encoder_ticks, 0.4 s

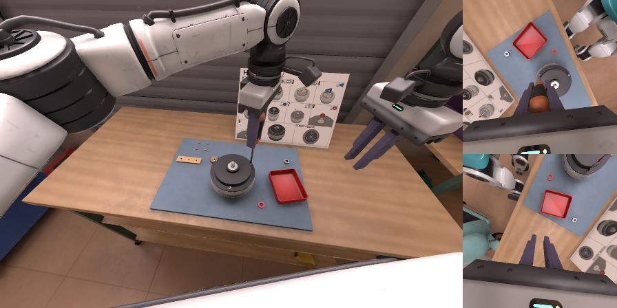R joints 99 80 -79 122 103 -105 -50, 342 -353 210, 0 1 -100, 100 7 0, 20. L joints 102 -12 -87 60 99 -96 -55, 453 -120 209, 1 0 -100, -79 61 0, 29. Torso joints 384. Base. Head -8 49. Camera 147 -11 510, 65 -9 -75, -14 -99 0
3177,2955,1144,3441,3214,849,1483,20,3205,1912,1061,2728,3176,950,1422,29,384,0,0,2048,1955,2605

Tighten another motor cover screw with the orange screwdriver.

3177,2955,1144,3442,3214,849,1483,20,3223,1919,1035,2737,3209,970,2040,0,384,0,0,2048,1955,2605
